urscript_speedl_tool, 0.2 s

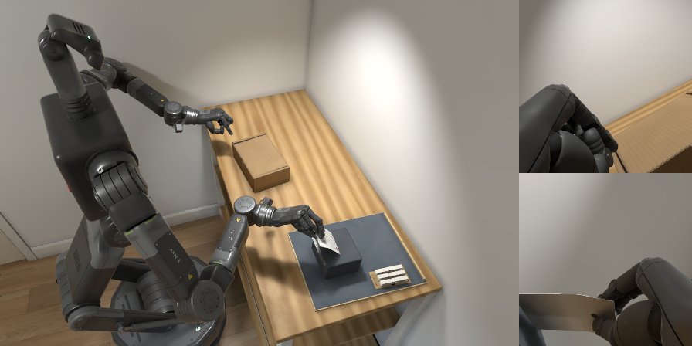R 157 883 609, 71 45 -54, 62 -77 16, 0, tips 15 42 124, 23 53 125, 6 52 125, -10 43 56, -22 42 51. L -124 907 1099, 66 75 -10, -75 64 -16, 0, tips 21 -44 80, 17 -46 124, 6 -43 74, -10 -40 66, -23 -39 59. Base. Camera 1048, -1 72 70, 100 1 0

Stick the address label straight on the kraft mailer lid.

speedl(in_tool([0.014, 0.061, -0.105, -0.09, 0.30, 0.07]), a=5) # right
rq_move(255) # right
set_thumb([0.000, 0.000, 0.000]) # right
set_index([0.000, 0.000, 0.000]) # right
set_middle([0.000, 0.000, 0.000]) # right
set_ring([0.000, 0.000, 0.000]) # right
set_little([0.000, 0.000, 0.000]) # right
speedl(in_tool([0.008, -0.034, 0.046, 0.13, 0.55, 0.26]), a=5) # left
rq_move(255) # left
set_thumb([0.000, 0.000, 0.000]) # left
set_index([0.000, 0.000, 0.000]) # left
set_middle([0.000, 0.000, 0.000]) # left
set_ring([0.000, 0.000, 0.000]) # left
set_little([0.000, 0.000, 0.000]) # left
set_base([0.000, 0.000, 0.00])
